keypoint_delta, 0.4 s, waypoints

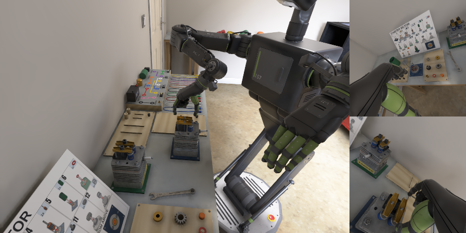R 54 467 716, -1 100 -1, -100 -1 7, 47, tips 15 4 124, 15 90 125, 6 43 74, -10 41 66, -21 39 60. L 259 313 328, 0 100 0, 90 0 43, 96, tips 15 12 123, 21 -106 124, 4 -106 125, -13 -107 122, -28 -104 102. Base. Camera 652, 1 56 83, 100 -2 0

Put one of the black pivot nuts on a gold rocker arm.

R499496502495501502504501500t500501500i500498500m500500500r500500500l500500500 L500500500 B500500500
